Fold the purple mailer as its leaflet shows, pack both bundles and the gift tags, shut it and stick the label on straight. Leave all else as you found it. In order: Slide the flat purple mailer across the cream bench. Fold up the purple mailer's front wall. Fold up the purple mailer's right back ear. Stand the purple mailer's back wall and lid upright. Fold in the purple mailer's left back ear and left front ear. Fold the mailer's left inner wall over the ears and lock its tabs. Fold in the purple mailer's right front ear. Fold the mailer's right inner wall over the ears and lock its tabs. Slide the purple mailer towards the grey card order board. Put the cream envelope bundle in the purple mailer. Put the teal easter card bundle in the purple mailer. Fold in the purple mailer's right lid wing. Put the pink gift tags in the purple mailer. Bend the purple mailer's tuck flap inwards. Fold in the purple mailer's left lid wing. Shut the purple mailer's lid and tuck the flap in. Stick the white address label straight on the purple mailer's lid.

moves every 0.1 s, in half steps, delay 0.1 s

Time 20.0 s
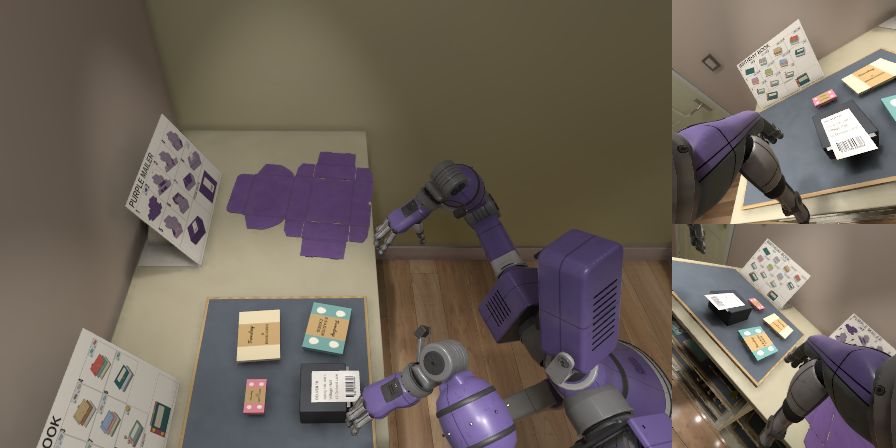C547 R549745457500600500404500473096t515488623i521606624m504606625r487607622e609752496 L527751350500600500596500527096t515512623i521394624m504394625r487393622e587723294

hold
R500496500 L500496500
R502488501e493496500 L502488501e493506503
R502478501e491486499 L502476501e489504505
R501468498e493474500 L500466500e491496506
R501460498e494464498 L500458500e495484507
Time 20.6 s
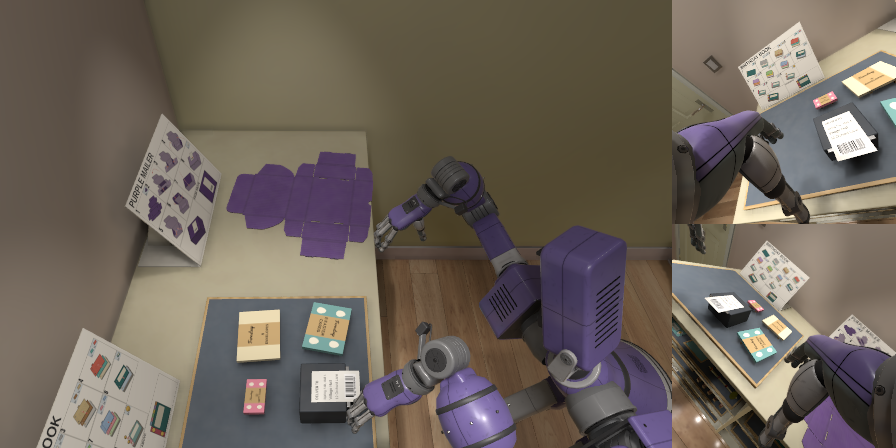C547 R549741457500600500404500472096t515488623i521606624m504606625r487607622e608749496 L527746350500600500596500527096t515512623i521394624m504394625r487393622e586723295

R500450500e491458499 L502450501e496478509
R500442500499500502500e488452496 L500442500499500502500e496472512
R500448500e494456498 L500450500e499470509
R500452500e496456499 L500454500e500468507
R500456500e500456500 L500456500e500468507
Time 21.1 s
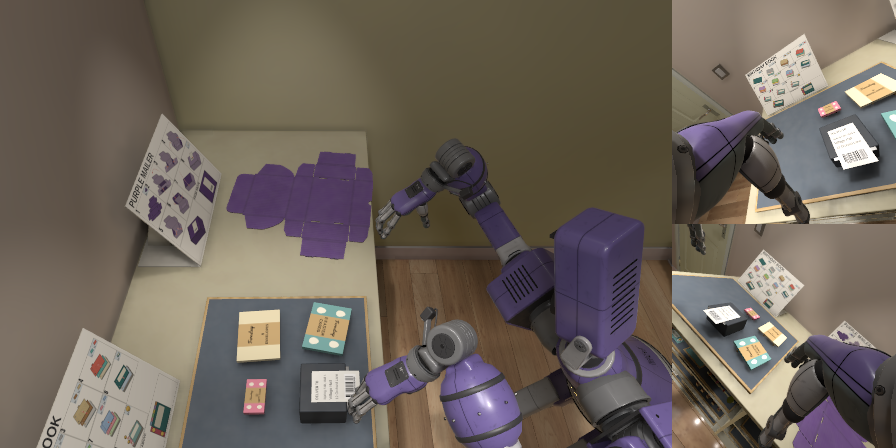C547 R549726457499600499404499473096t515488623i521606624m504606625r487607622e606738495 L527731351499600500596501527096t515512623i521394624m504394625r487393622e585716297

R500450500e498452499 L500450500e500466510
R500456500e500456500 L500456500e501468508
R500460500e500460500 L500460500e500472507
R500462500e502462501 L500462500e501472506
R500460500e502460501 L500460500e501468506
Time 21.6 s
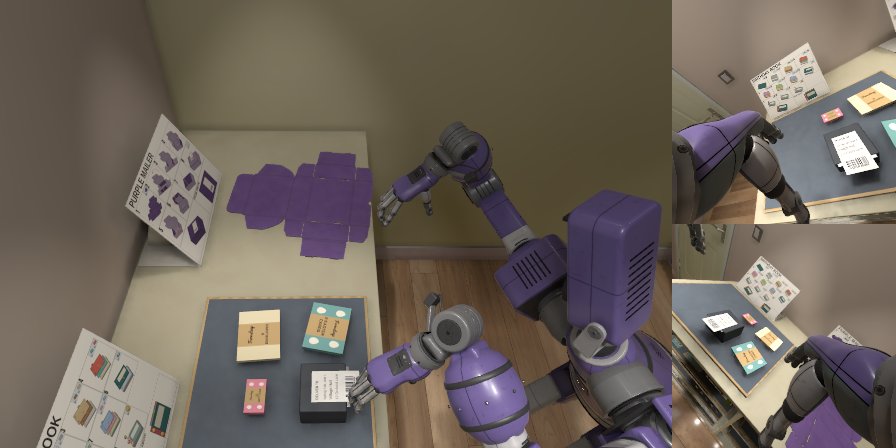C547 R549716457499600499404499473096t515488623i521606624m504606625r487607622e606726495 L527721351499600500596501527096t515512623i521394624m504394625r487393622e586707299

R500460500e502460501 L500460500e503468507
R500460500e502460501 L500460500e503470507
R500462500e503460500 L500462500e503470507
R500466500e504464501 L500466500e501472506
R500466500e504464501 L500464500e503472507
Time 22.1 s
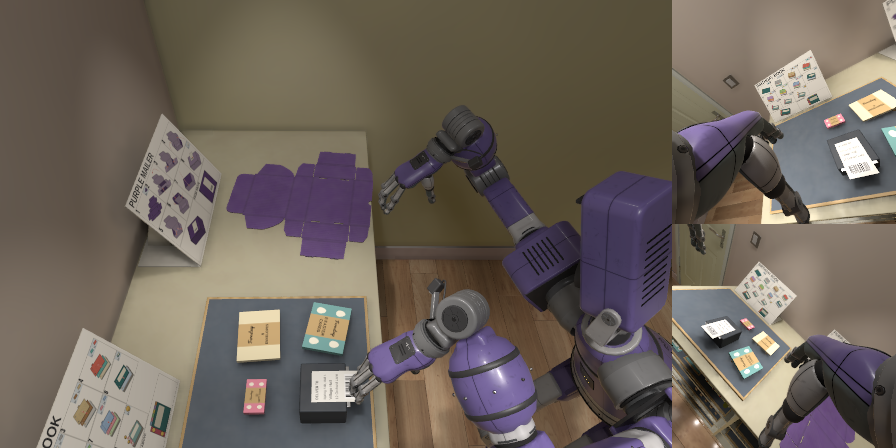C547 R549705457499600499404499472096t515488623i521606624m504606625r487607622e606716495 L527710351499600500596501527096t515512623i521394624m504394625r487393622e586699301

R502464501e504464501 L500464500e503474507
R502466501e506464502 L500466500e503474507
R500466500e506462502 L500466500e504472508
R498468499e506462502 L500468500e504474508
R498468499e508462503 L500468500e504476508
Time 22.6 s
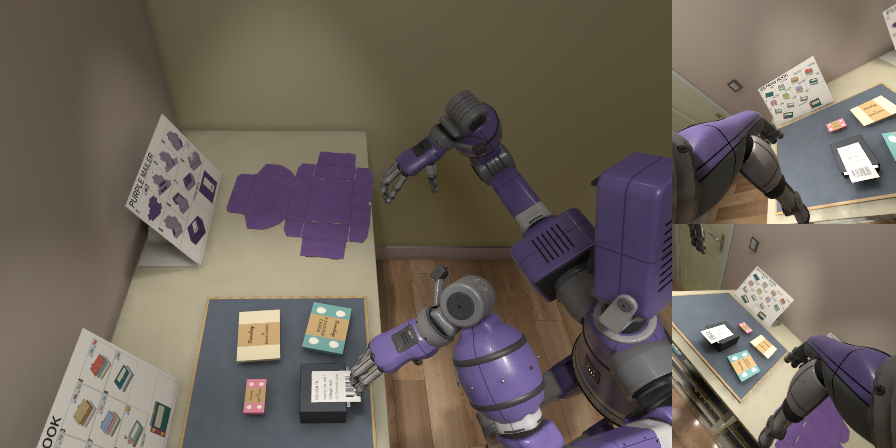C547 R549695457499600499404499473096t515488623i521606624m504606625r487607622e607706496 L527701351499600500596501527096t515512623i521394624m504394625r487393622e587692303

R500470500e510462502 L500472500e504480508
R498476499e512464504 L498480499e506484509
R497488500501500498500e510474502 L497490500e503494510
R497498500e503490502 L497502500501500498500e501506508
Re498500499 Le500508507
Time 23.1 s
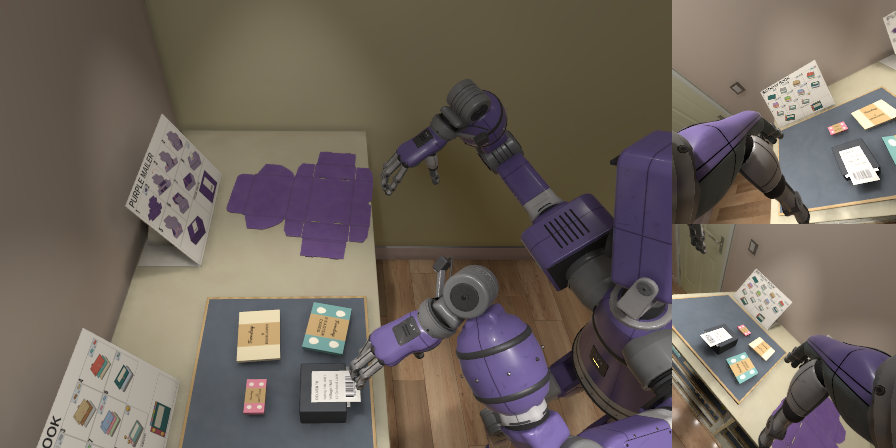C547 R549692457500600500404500472096t515488623i521606624m504606625r487607622e610698496 L527698351500600500596500527096t515512623i521394624m504394625r487393622e588690305

R500498500
hold
hold
hold
R497502500
R494506501500502500500
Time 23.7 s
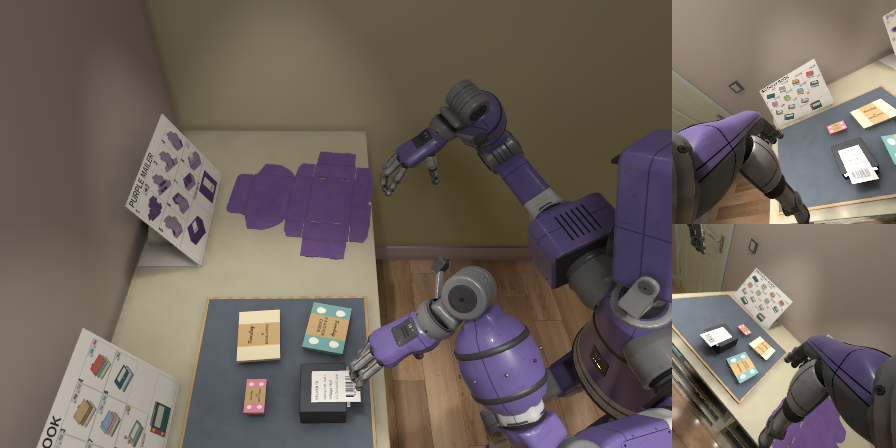C547 R548692457500600500404500473096t515488623i521606624m504606625r487607622e610698496 L527698350500600500596500527096t515512623i521394624m504394625r487393622e588690305

R489514502500504500500
R482520502500506497500
R477528501500508497500
R473536500500510497500e494516498 Le502500501
R469544503501510498500e496518499
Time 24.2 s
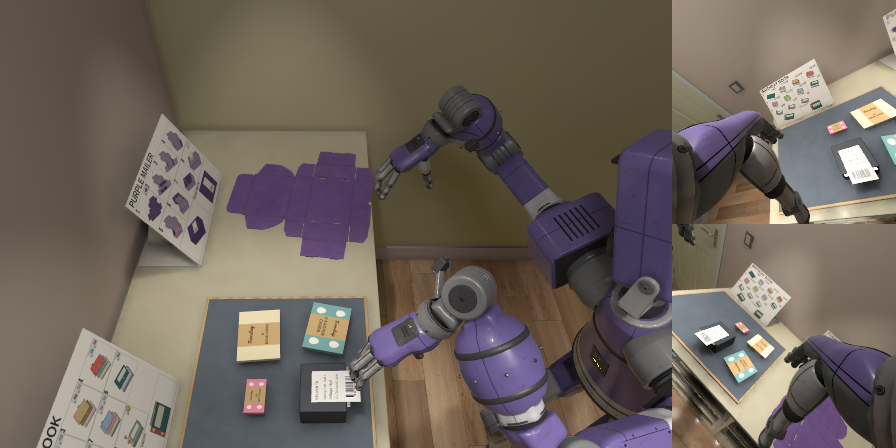C547 R544697457502600500403502478096t515488623i521606624m504606625r487607622e609700496 L527698350500600500596500527096t515512623i521394624m504394625r487393622e588690305

R466548500500510500500e494520498 Le501500498
R462556498501510498500e494520498 L500496500e502498501
R462564495501508498500e489522495
R461568492502508497500e489524495
R462578488502508497500e489524495
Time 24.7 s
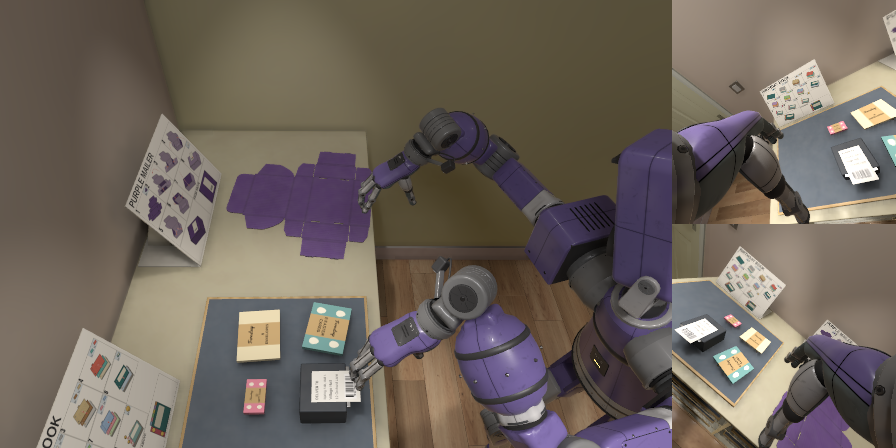C547 R534714457505600501401505487096t515488623i521606624m504606625r487607622e607706495 L527698350500600500596500528096t515512623i521394624m504394625r487393622e587691305

R463572486504506501500e486522492
R467574481504504501500e486522492
R470576476506502499500e484524491
R472574473e485524490
R476572471504498501500e485522490
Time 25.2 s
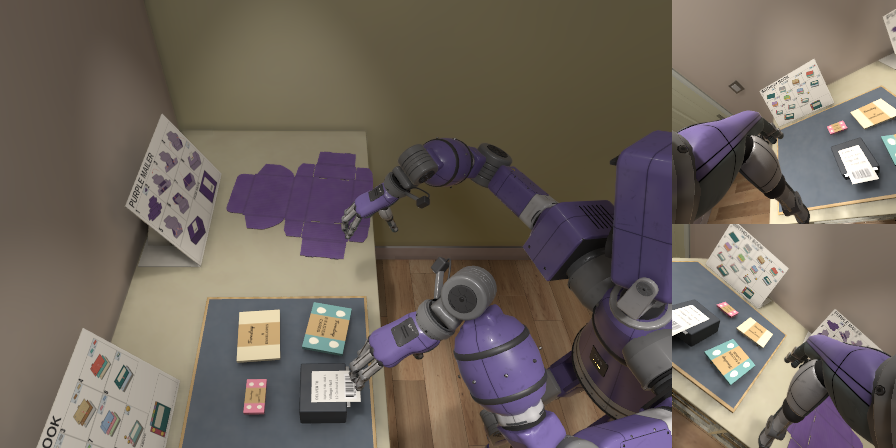C547 R525733452506600505401506490096t515488623i521606624m504606625r487607622e603711493 L527697351500600500596500527096t515512623i521394624m504394625r487393622e588690306

R479572471506496502500e485520490
R485566470506496502500e484514491
R487554469506494502500e486508492
R491552471504494501500e486506492
R491544474503494502500e489506492
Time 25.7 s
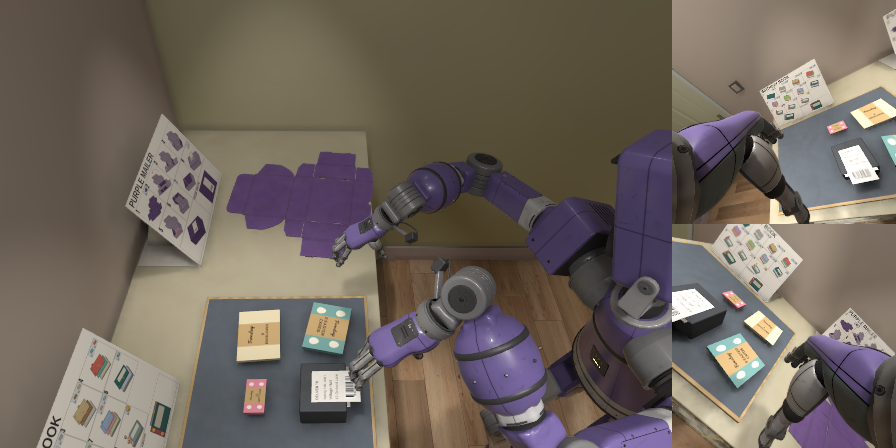C547 R521749445505599510401506487096t515488623i521606624m504606625r487607622e599715491 L527698350500600500596500527096t515512623i521394624m504394625r487393622e588690306

R496540478503494502500e492506494
R497530480503494502500e492504494
R499526484e493504495
R499514492502498501500e495502497
R501508496e497500498
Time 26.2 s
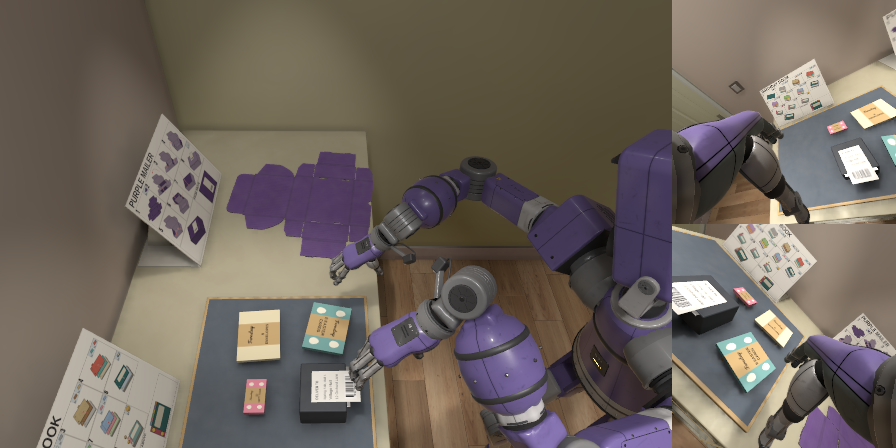C547 R520758440503599513402505482096t515488623i521606624m504606625r487607622e597716489 L527698350500600500596500527096t515512623i521394624m504394625r487393622e588690305

hold
hold
R500500500
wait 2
B500498500
B500496499
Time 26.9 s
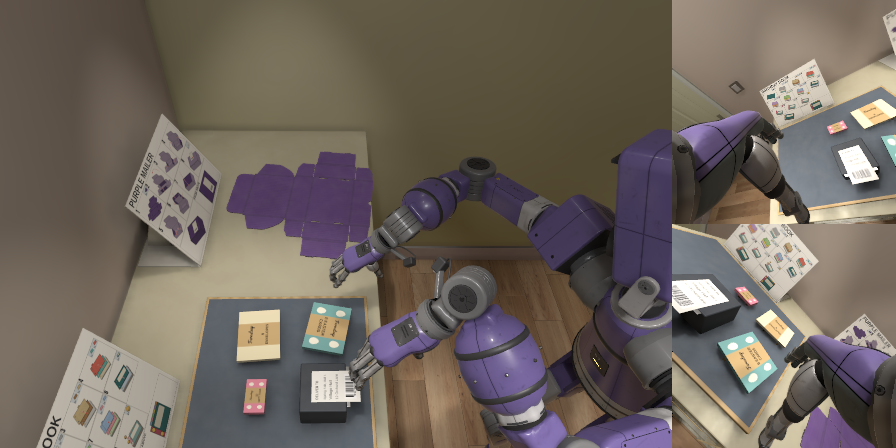C547 R520758439502599513402505482096t515488623i521606624m504606625r487607622e597716490 L527698350500600500596500527096t515512623i521394624m504394625r487393622e587690306

B499493499
B498490498
B498487498
B498485498
B498483497
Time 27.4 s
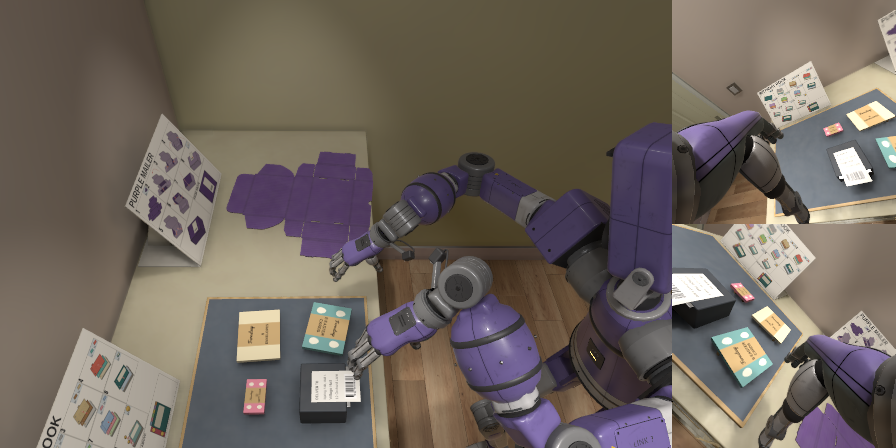C547 R520758447503599513402505483096t515488623i521606624m504606625r487607622e597716496 L526698358500600500596500527096t515512623i521394624m504394625r487393622e586690312

B498481497
B498478496
B497476496
B497474496
B497471496
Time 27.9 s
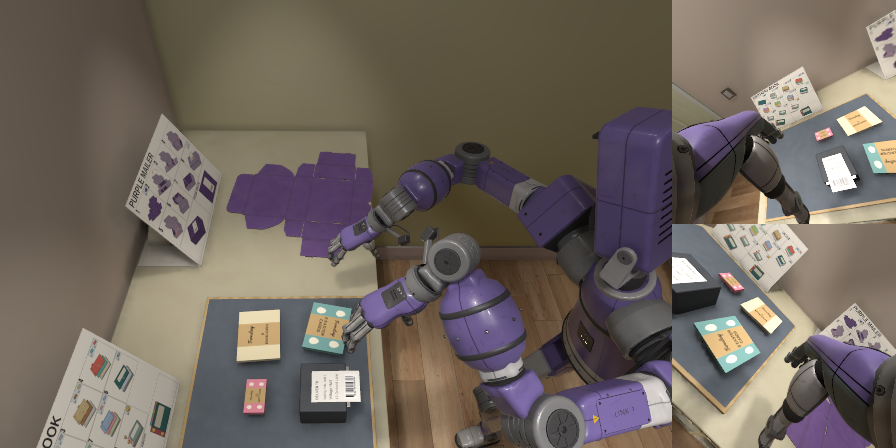C547 R519758460503599513401505484096t515488623i521606624m504606625r487607622e597716508 L524698371500600500597500526096t515512623i521394624m504394625r487393622e583690324

B496469495
B496468494
B496466494
B496464494
B495463494
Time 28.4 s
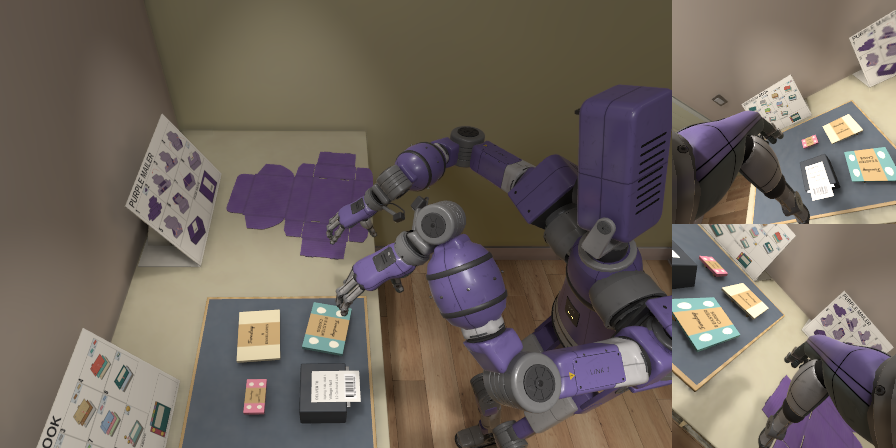C547 R517758482503599513401505486096t515488623i521606624m504606625r487607622e597716527 L521698393500600500597500523096t515512623i521394624m504394625r487393622e580690344

B495463494
B495461494
B495461494
B495460493
B495459493
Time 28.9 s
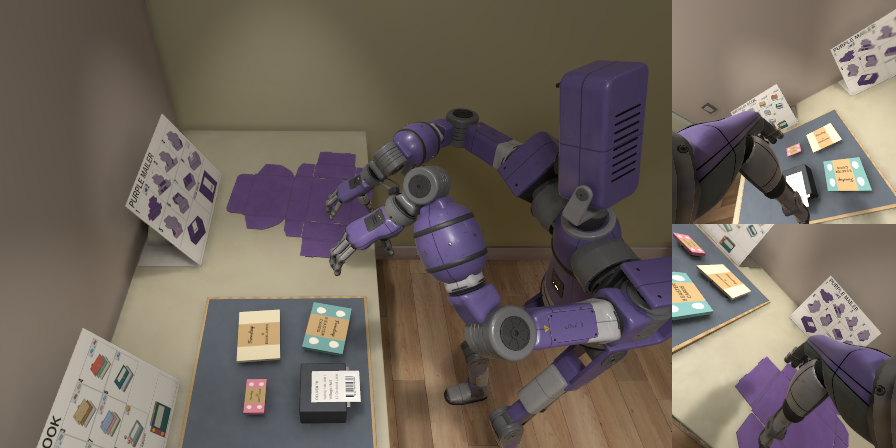C547 R517758504503599513401505488096t515488623i521606624m504606625r487607622e597716549 L518698415500600500598500521096t515512623i521394624m504394625r487393622e576690366

B495459493
B495458494
B495458493
B495460493
B495459493
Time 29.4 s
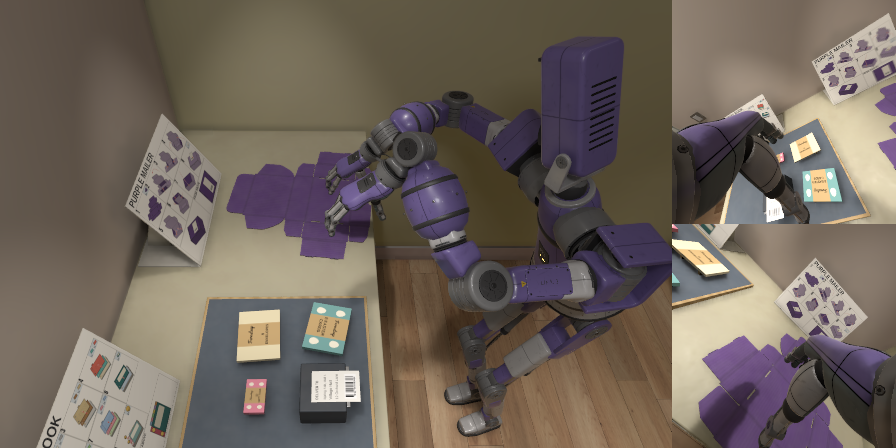C547 R517758529504599513401505491096t515488623i521606624m504606625r487607622e598716572 L516698440500600500598500519096t515512623i521394624m504394625r487393622e572690390

B495460494
B495461494
B495462494
B496463494
B496464494
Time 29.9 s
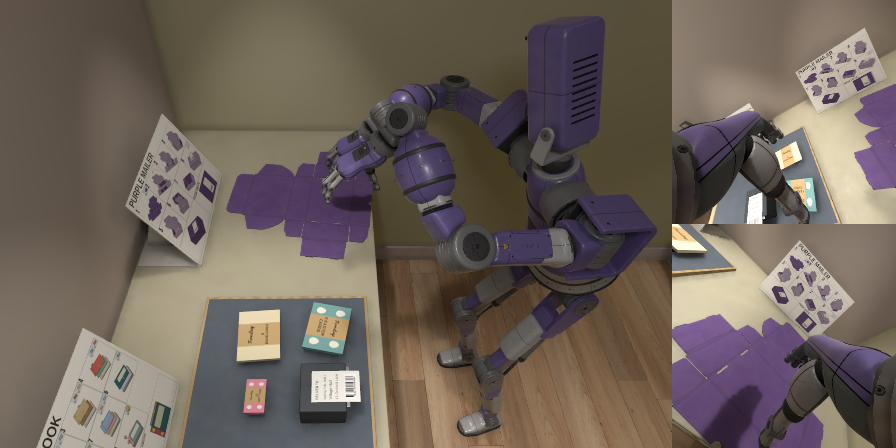C547 R517758555504599513400505493096t515488623i521606624m504606625r487607622e600716594 L514697466500600500599500516096t515512623i521394624m504394625r487393622e569690412

B496465494
B496467494
B496468495
B496470495
B496472496
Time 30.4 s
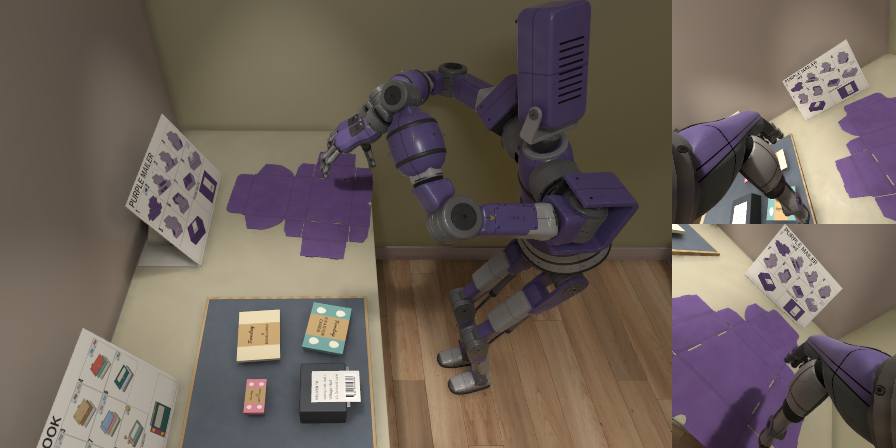C547 R518758573504599512400505495096t515488623i521606624m504606625r487607622e601716613 L513698484500600500599500515096t515512623i521394624m504394625r487393622e567690431

B497475496
B497477496
B498479496
B498481497
B498484498
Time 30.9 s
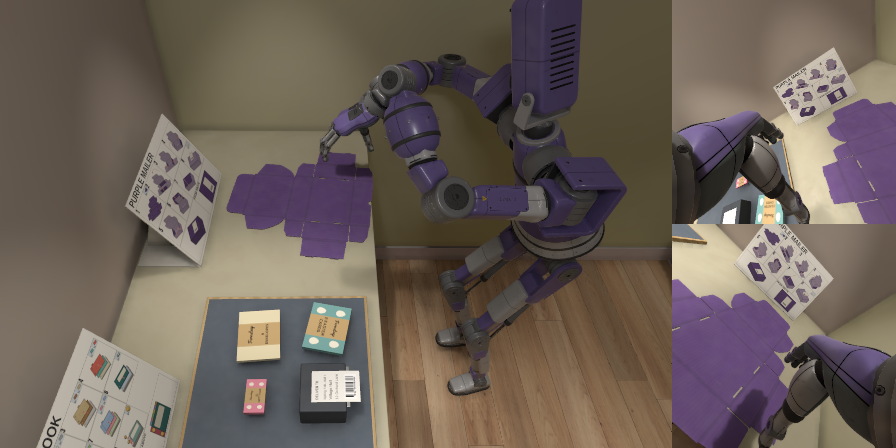C547 R519758587504599512400505497096t515488623i521606624m504606625r487607622e603716625 L513697498500600500599500513096t515512623i521394624m504394625r487393622e566690445

B498487498
B499489498
B499492498
B499494499
hold
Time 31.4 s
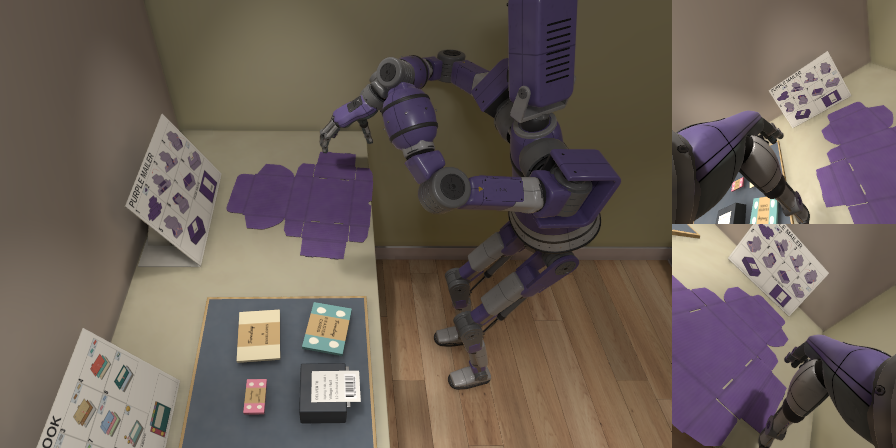C547 R519758593505599512400505497096t515488623i521606624m504606625r487607622e603716631 L513698505500600500599500513096t515512623i521394624m504394625r487393622e566690451

hold
hold
hold
hold
hold
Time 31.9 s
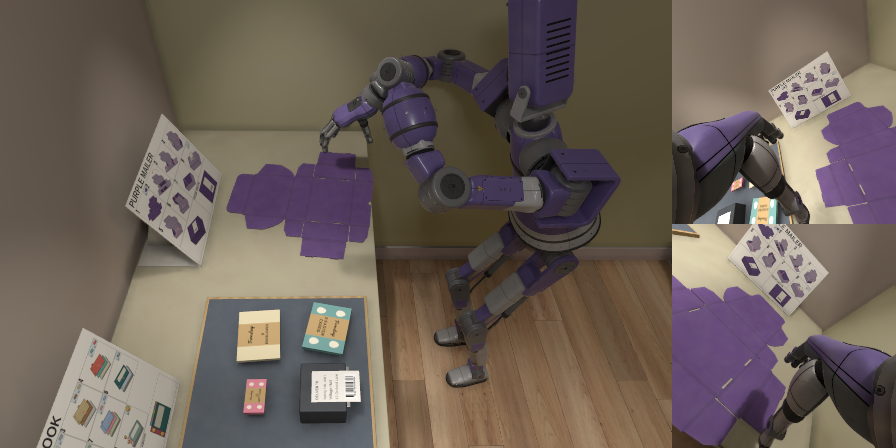C547 R519758593504599512400505497096t515488623i521606624m504606625r487607622e603716631 L513698504500600500599500513096t515512623i521394624m504394625r487393622e566690451

E507502
E526509
E556520
E589532
E618543
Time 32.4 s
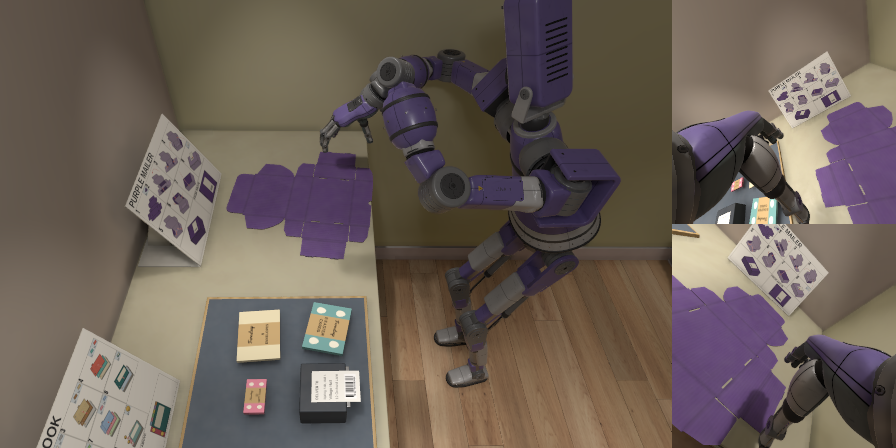C547 R519758593504599512400505497096t515488623i521606624m504606625r487607622e603716631 L513698505500600500599500513096t515512623i521394624m504394625r487393622e566690451

E642552
E656557
E657557
E648553
E629546
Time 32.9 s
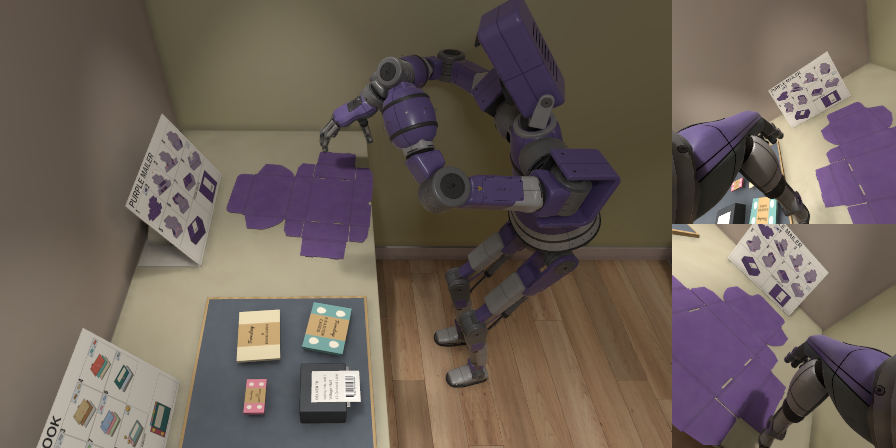C547 R519758593504599512400505497096t515488623i521606624m504606625r487607622e603716631 L513698505500600500599500513096t515512623i521394624m504394625r487393622e566690451

E602536
E567524
hold
hold
hold
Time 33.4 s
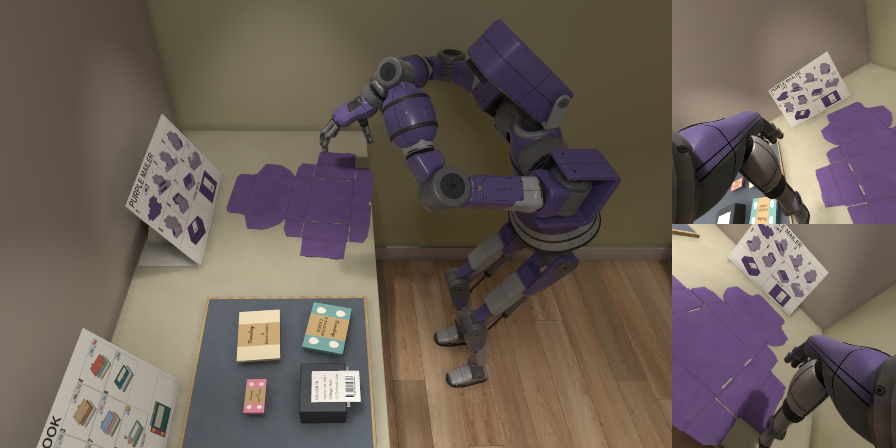C547 R519758593504599512400505497096t515488623i521606624m504606625r487607622e603716631 L513697504500600500599500513096t515512623i521394624m504394625r487393622e566690451

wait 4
Lt500501500i500498500
Lt500508497i500491496m500495498r500498499
Lt499515492i500485492m500486492r500491495
Lt502520487i500480487m500484489r500485490
Lt501516487i500482485m500485488r500483488
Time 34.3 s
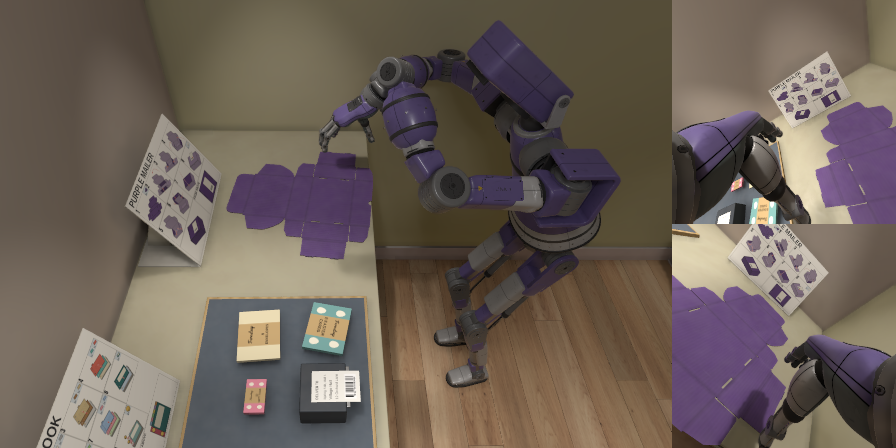C547 R519758593504599512400505497096t515488623i521606624m504606625r487607622e603716631 L513698505500600500599500513096t515527616i521381618m504382619r487385617e566690451

Lt501510490i500489489
Lt499505495m500492493r500492494
Lt498502498i500498498r500494495
Lt499501499
Rt500499499i500502499
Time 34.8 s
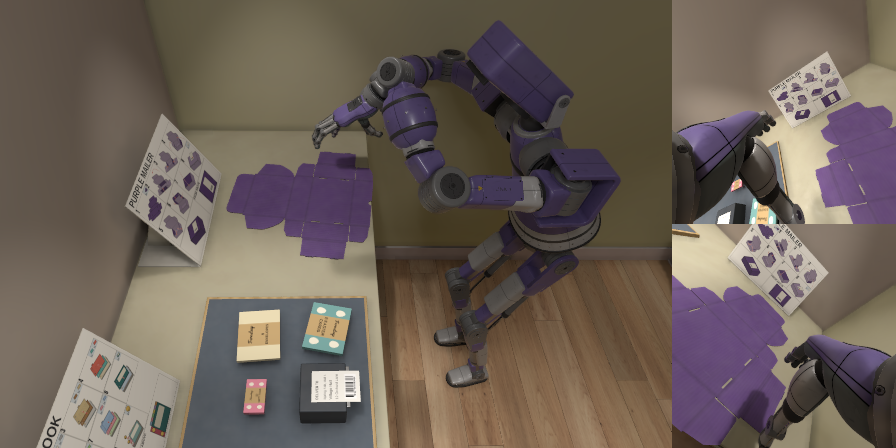C547 R519758593504599512400505497096t515488623i521606624m504606625r487607622e603716631 L513698505500600500599500513096t515536607i521370607m504370608r487371606e566690451

Rt500492497i500509496m500505498r500502499
Rt499485492i500515491m500514492r500509495
Rt501480487i500522485m500516489r500515490
Rt502483486m500515488r500517488
Rt500490490i500509491
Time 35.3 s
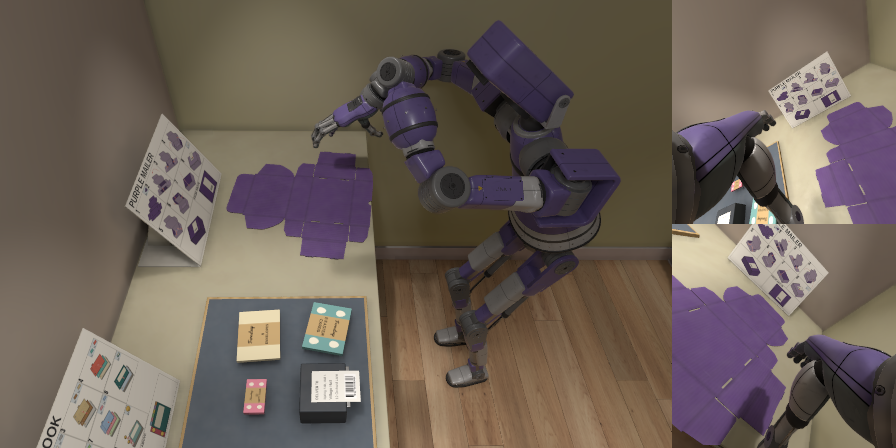C547 R519758593504599512400505497096t516469612i521625612m504622615r487621613e603716631 L513698505500600500599500513096t515537606i521370607m504370608r487369605e566690451

Ri500505495m500508493r500508494
Rt499499498r500506495
Ri500501500m500501499r500502498 Lt500499501i500501501m500500501r500501501
R495508503t500505506i500493506m500493507r500492506 L494526501498504500500t500494506i500506506m500506506r500507506e500506490
R488520509t500512510i500487510m500489510r500488510 L484566500496508499500t500488510i500512510m500512510r500512510e505510470
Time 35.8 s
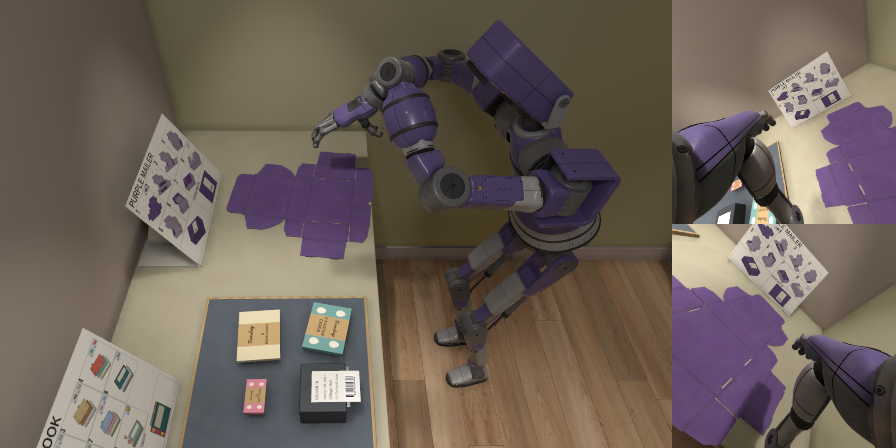C547 R519759594504599512400505497096t515465607i521628609m504628610r487627607e603717631 L512699505500600499599500511096t515535608i521372609m504371610r487371606e566690450

R482530514i500487510m500488509r500488509 L475596500496512499500t500489509i500513510m500512510r500513510e507512461
R480532516t500510506i500488508m500487508r500488508 L473604500496512499500t500491506i500515510m500513509r500513509e506522466
R480534514i500488508m500487508r500488507 L475604500497512497500t500494503i500514508m500513508r500513508e501542480
R480532514t500504502i500490506m500490506r500495503 L477602501499514498500t500496502i500507504m500511506r500506503e499552487
R482530514t500503502i500494503m500495502r500495502 L475602500496514499500t500496502i500506503m500506503r500506503
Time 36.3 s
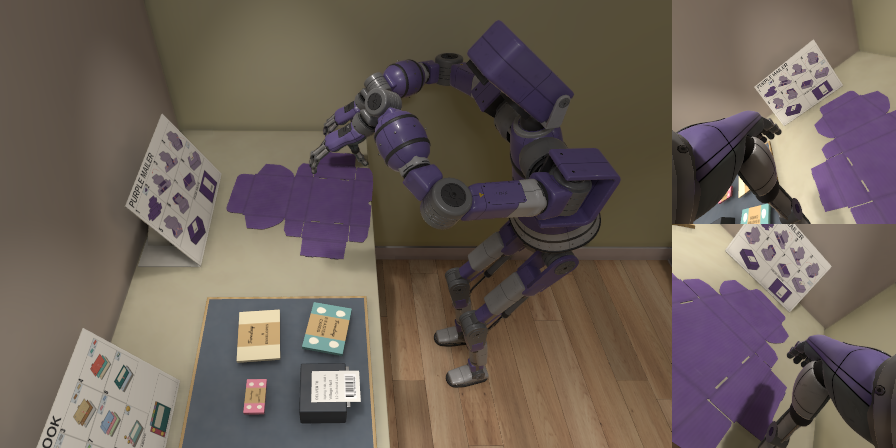C547 R514767597505599512400505497096t515479618i521609623m504608625r487609621e602721630 L506726505502600496600498500096t515521618i521392623m504391624r487390620e566699444

R480530514t500505503i500496502m500498501 L475602500496512499500t500495503m500503501
R482534514t500507504m500499500 L475606500496512499500t500492504
R482532514t500502501i500499501r500499501 L475604500496512499500t500498500i500504501m500503500
R482530514t500509502i500493502m500495501 L477600501496514499500t500489503i500509503m500505501e503544507
R480530514t500503502i500501500m500500501 L477602501496514499500t500497501i500499499m500500501e504542509
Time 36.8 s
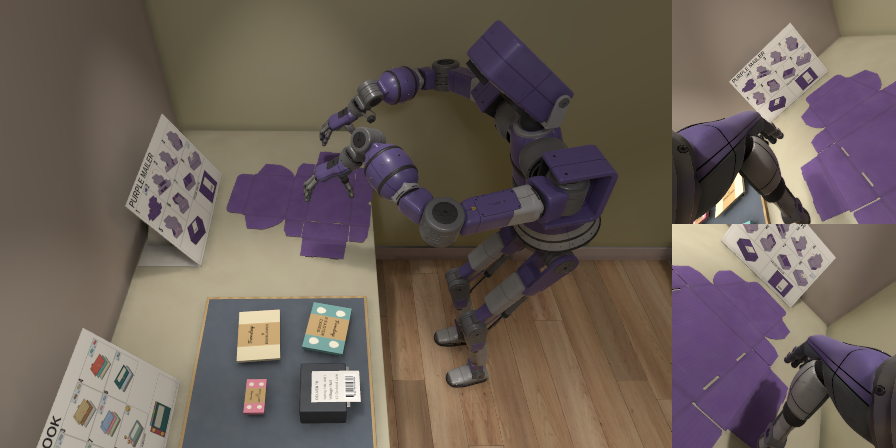C547 R510774601505599512400505497096t515485621i521604625m504606625r487607621e600725628 L500751505502600492599497490096t515514621i521397625m504395625r487393622e567712444

R480532514t500508502i500498500m500498500 L475602500496512499500t500493503i500502501m500501501e505544515
R480532516500500500500t500515503i500496501m500496500 L475604500496512499500t500505499i500495498m500497499e506546520
R482532514t500501501i500504499m500501500 L475602500496512501500t500502500i500499500m500500499e504544526
R482530514t500494499i500508497 L475602500496512499500i500497499m500498499e505542530
R485524511i500509497m500504499 L481576502498510500500m500499500e504532526
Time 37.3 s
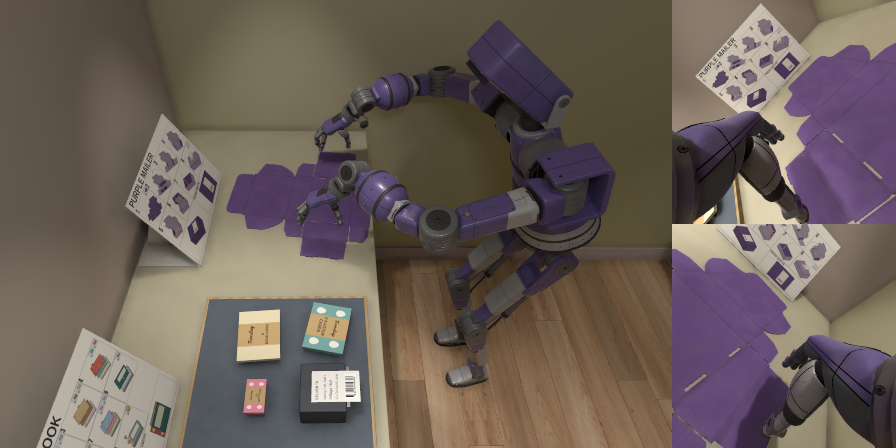C547 R504784605505599512400505497096t515492624i521602625m504604626r487607622e597729625 L493781505503599487597494477096t515512623i521397625m504395625r487393622e568724451

L492534500e504514511
hold
hold
hold
hold
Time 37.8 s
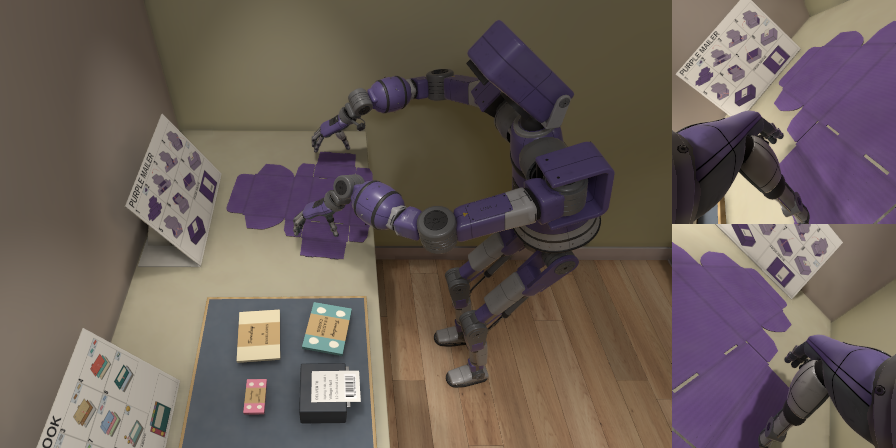C547 R503785606505599512400505497096t515488623i521605624m504606625r487607622e596730624 L492785505502599487597495475096t515512623i521394624m504394625r487393622e568726452

R500530498 L499530498
R499556498 L499556496
R499554498 L500554498
R498530500 L500528502
L501512502
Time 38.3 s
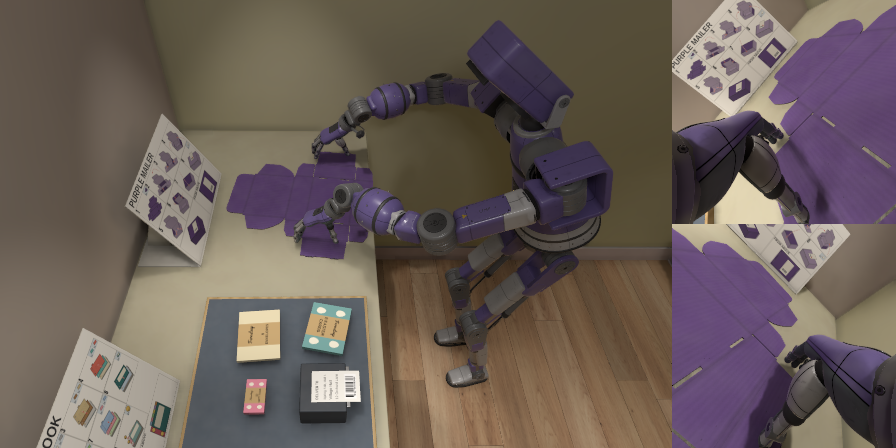C547 R503794605505599512400505497096t515488623i521605624m504606625r487607622e596734622 L492794504502599487597495475096t515512623i521394624m504394625r487393622e570730455

R502504500
hold
hold
hold
R502500499 L502502500
R505502497 L504502501
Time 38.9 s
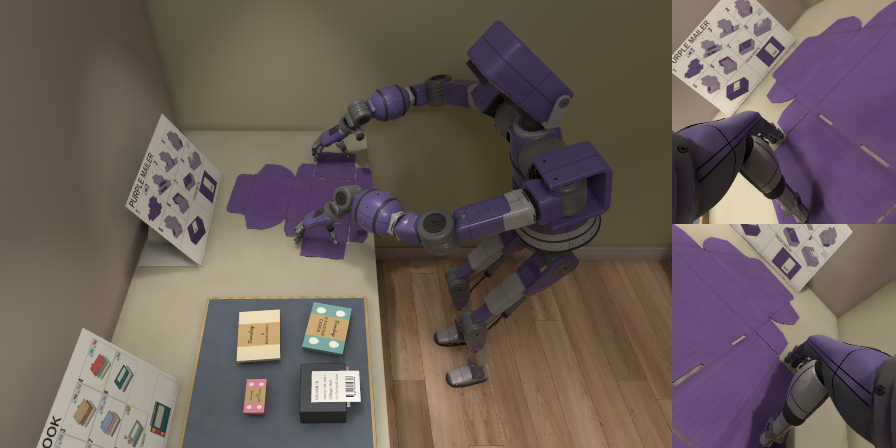C547 R503795605505599512400505497096t515488623i521605624m504606625r487607622e596734622 L492795504502599487597495475096t515512623i521394624m504394625r487393622e570730455

R505502497 L506502501
R505502495 L508502500
R511502490500498500500 L516504493500498500500
R514504483 L525504483
R520504474500496500500 L534504471500496500500
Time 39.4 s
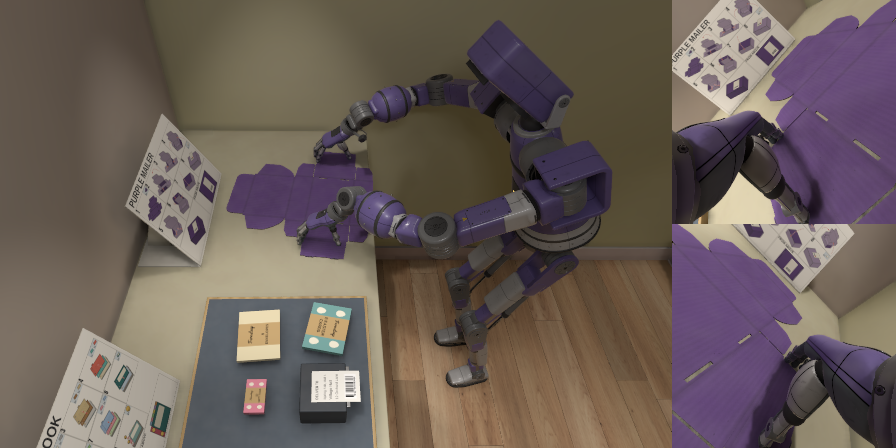C547 R506796602504599512400505496096t515488623i521605624m504606625r487607622e598734623 L496796502502599487597495476096t515512623i521394624m504394625r487393622e571732451

R525504465500494500500 L543504465500494500500
R528504461500494500500 L548504460500494500500
R528504461500494500500 L548504460500494498500
R528504459499492498500m502499501 L548502460500494498500
R528506457499492498500 L548502460499494498500m500502500
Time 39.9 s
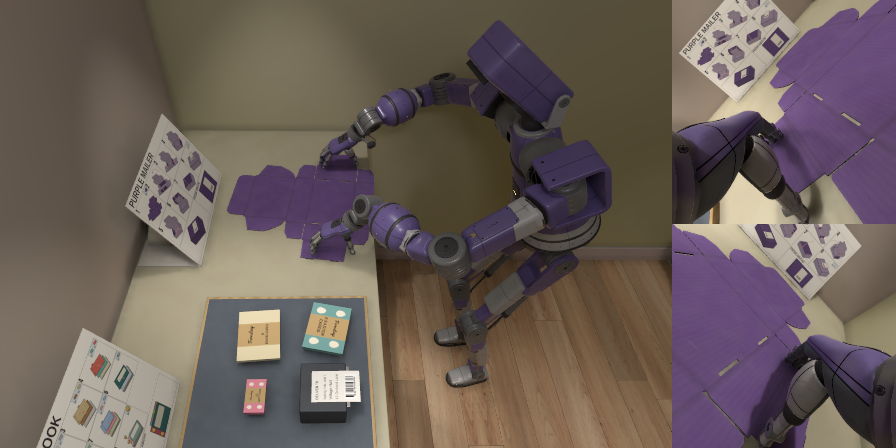C547 R512796594503599513400504491096t515488623i521606624m501607625r487607622e601734624 L508796493502599488598496481096t515512623i521394624m504393625r487393622e577734435

R529506455499492498500 L546500460499494498500m500502501
R529508455499492498500m504497501 L546500461500494498500m500502501
R529508455499492498500 L546500460500494498500m500502501
R529508455499492498500i501499500m505496501 L546500460500494498500
R529508453499492496500m505495501 L546500462500494498500
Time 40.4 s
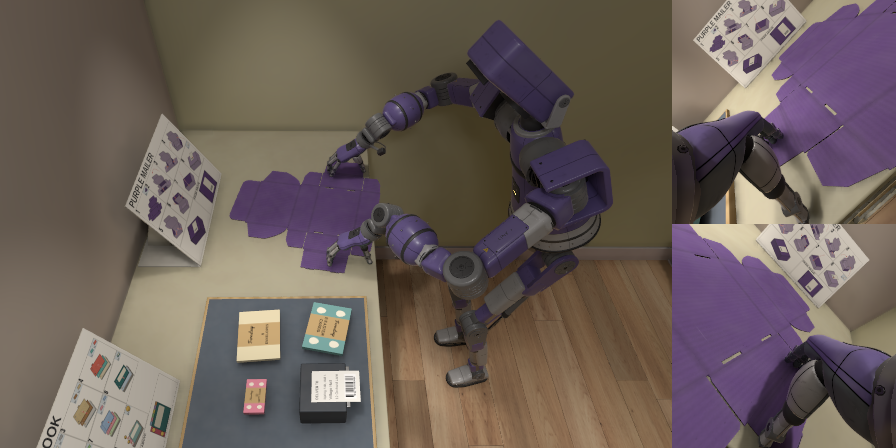C547 R519796584501599513401503487096t515488623i521606624m501609625r487607622e603735624 L520796483503599488599495487096t515512623i521394624m504394626r487393622e584735422

R529508455499490496500m506494501 L546500463499494498500
R525508463i500499500 L538500470499494498500
R521510470499494496500i500497501m507494501 L528500476500496500500
R518508475499494496500i500495501m507494501 L521502480500498500500m500500499
R516508477i500494502m508493502 L518504484500498500500m500499499
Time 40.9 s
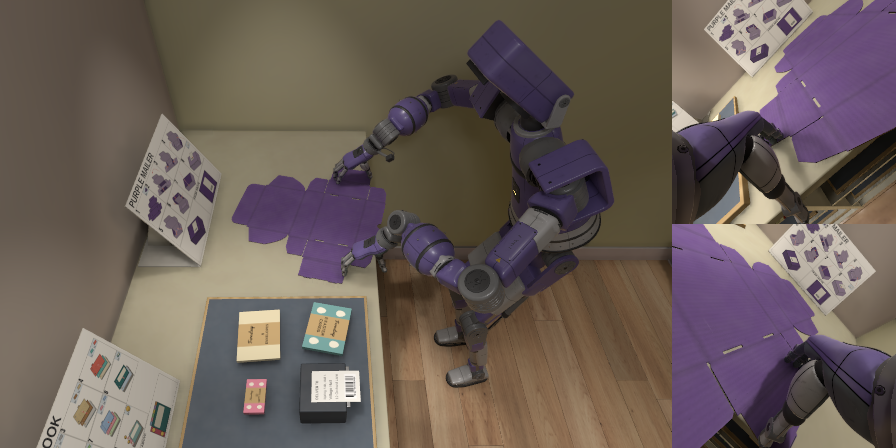C547 R524796576500599513402503483096t515488623i521604624m502606625r487606622e603737624 L530796475504599487599495491096t515512623i521394624m504395625r487393622e591735414

R512508484i499492502m508493502 L511502490
Ri499492502 Lm500499500
R506510491i499491502 L500500498
Ri500491502m507495501
Ri500491502
Ri500491502m508497500
hold
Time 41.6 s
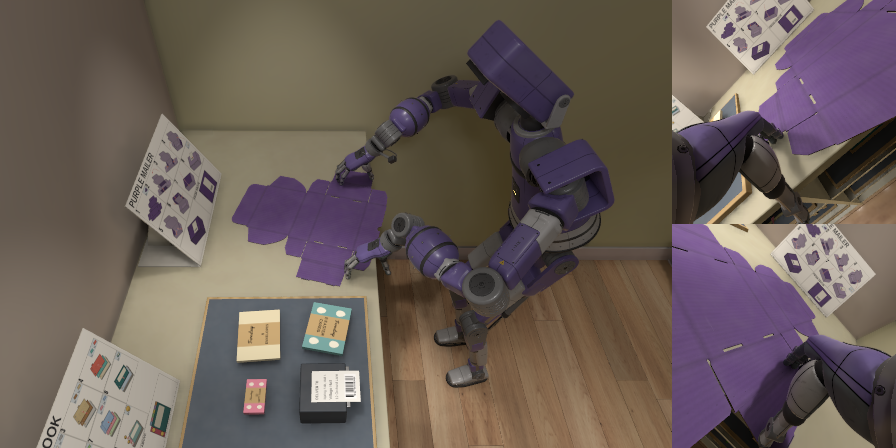C547 R524796575500599513401502483096t515488623i521599626m504603626r487606622e604737624 L531796474504599487600495491096t515512623i521394624m504394625r487393622e592735413

L498500500
Rm507500500
hold
R505512497499496494500m502501500
Rm501502500
hold
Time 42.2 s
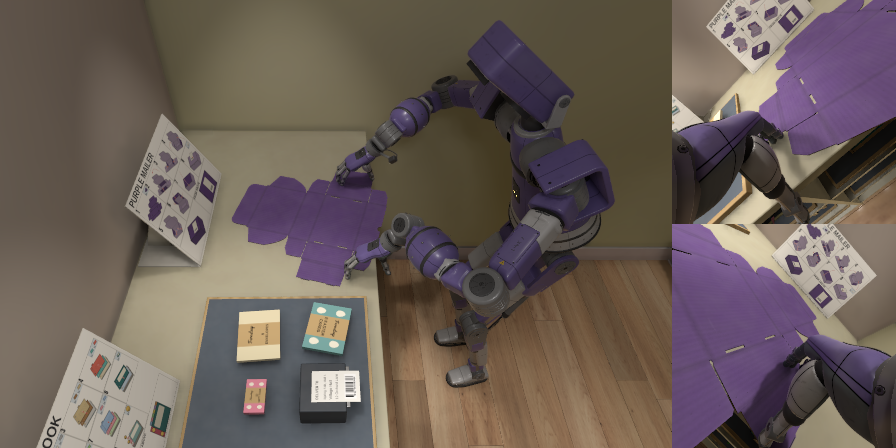C547 R525796574500599512402502481096t515488623i520597626m509603626r487606622e604737624 L531796474504599488600495491096t515512623i521394624m504394625r487393622e592735413

Ri502494501m500502500
Rm499502499
hold
Rm497501500
Ri503495501m496501500
Rm497500500
Rm498500500
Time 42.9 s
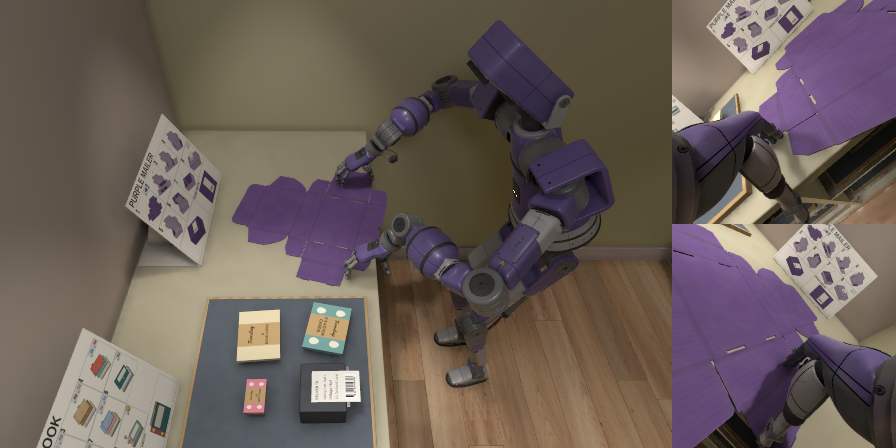C547 R525796574500599512402502481096t515488623i520596626m504606625r487606622e604737624 L531796474504599488600495491096t515512623i521394624m504394625r487393622e592735413

hold
hold
hold
Ri503495501
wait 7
R497496505502508492500 L468484507500506498500
R487484511500516492500 L435472514500512498500
R474482514499524494500i500496501 L410474518500518500500
